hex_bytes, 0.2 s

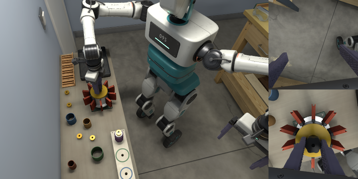R -160 826 615, 0 100 0, 21 0 98, 36. L 399 685 244, 0 100 0, -62 0 79, 128. Base. Camera 1812, 3 80 60, 100 -4 0

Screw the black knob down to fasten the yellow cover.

8067F88027FF802DB4CBC800800800800800800000800800800
